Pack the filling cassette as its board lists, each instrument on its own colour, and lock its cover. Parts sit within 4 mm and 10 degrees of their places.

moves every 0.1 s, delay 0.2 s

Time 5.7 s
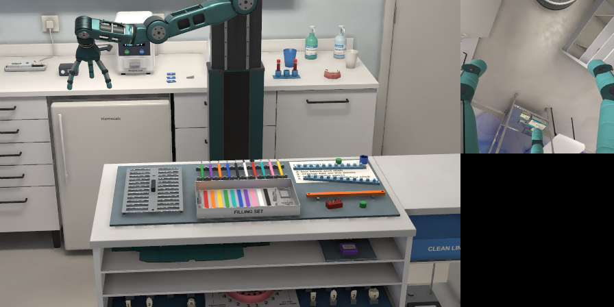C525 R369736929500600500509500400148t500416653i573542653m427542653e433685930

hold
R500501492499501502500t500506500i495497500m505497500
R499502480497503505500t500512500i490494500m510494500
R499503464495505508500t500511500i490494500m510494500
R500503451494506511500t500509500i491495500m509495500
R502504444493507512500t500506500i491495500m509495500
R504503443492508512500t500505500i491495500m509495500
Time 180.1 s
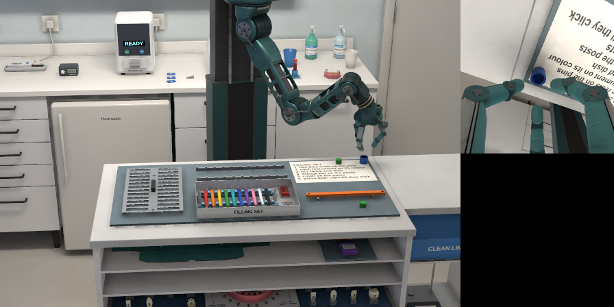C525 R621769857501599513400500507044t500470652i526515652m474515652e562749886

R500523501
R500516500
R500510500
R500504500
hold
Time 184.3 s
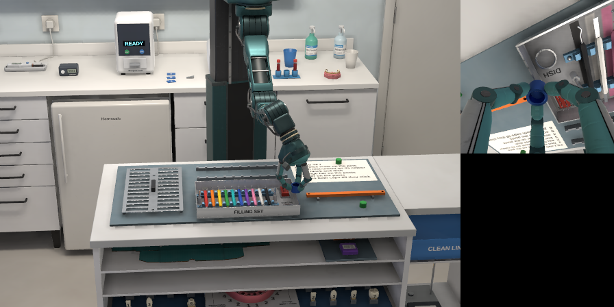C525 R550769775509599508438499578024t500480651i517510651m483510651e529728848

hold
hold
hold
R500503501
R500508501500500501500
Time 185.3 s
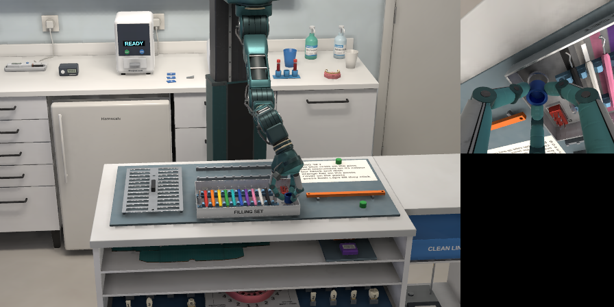C525 R546776771509599507441499581024t500480651i517510651m483510651e527725846

R500505500
R500502500
R500501501
hold
hold
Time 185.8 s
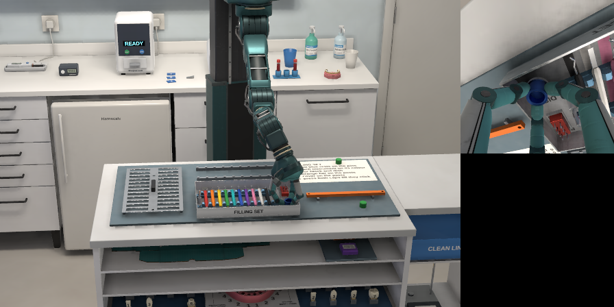C525 R546780771509599507441499581024t500480651i517510651m483510651e527725847

Rt500508497i490493495m510493495
Rt500503499i496498499m503498499
Rt500499500i501500500m499500500
Rt500499500
Rt500498500i501501500m499501500
Ri501501500m499501500
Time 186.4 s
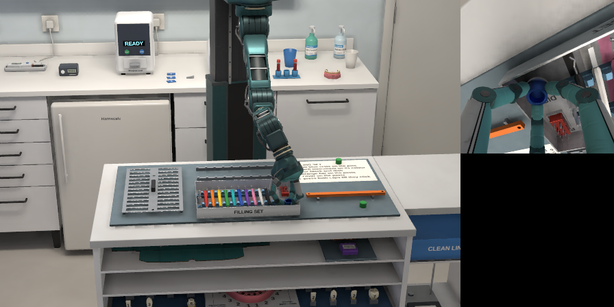C525 R546780771509599507441499581026t500479652i518511652m482511652e527726847

Rt500499500
hold
Rt500499500i502501500m498501500
R500498500t500498500i502501500m498501500
R500495500i502501500m498501500
R500489500t500498501m498501501
R502483500
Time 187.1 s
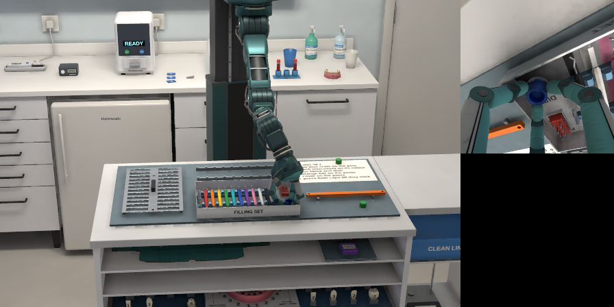C525 R546780771509599507441499581032t500476652i521512652m479512652e527726847

R510478503499498501500i501501500
R522475507499495501500
R538481513499492501500
R550489516498490501500
R555496518498488501500
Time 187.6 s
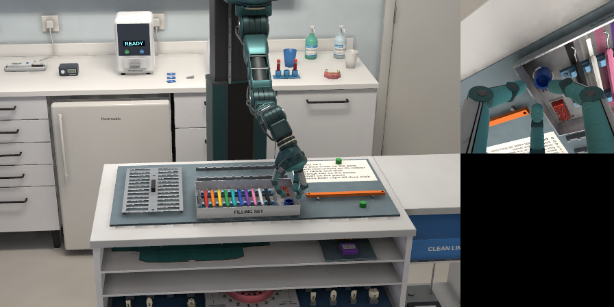C525 R550771772508599506439500579036t500474653i523513652m477513653e529726847

R556497518498488502500
R556498518498488502500
R556498518497488501500
R555499518498488501500
R555499518498488501500
